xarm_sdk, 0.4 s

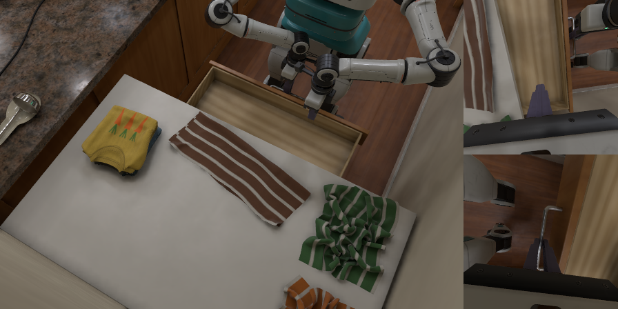R 273 -9 723, 15 0 -99, 99 1 15, 12. L 438 143 911, 0 0 -100, -100 -1 0, 0. Base. Camera 1209 274 2121, -38 -22 -90, -49 87 0
right.set_servo_cartesian([272.6, -9.4, 723.1, 171.3, 0.2, 90.8])
right.set_gripper_position(79)
left.set_servo_cartesian([438.1, 143.1, 910.8, 179.8, 0.0, -89.6])
left.set_gripper_position(0)
base.move(0.0, 0.0, 0.0)

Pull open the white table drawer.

right.set_servo_cartesian([267.6, -8.5, 723.2, 172.6, -0.2, 90.2])
right.set_gripper_position(185)
left.set_servo_cartesian([438.0, 143.1, 911.0, 179.7, 0.0, -89.6])
base.move(0.1, 0.0, 0.0)
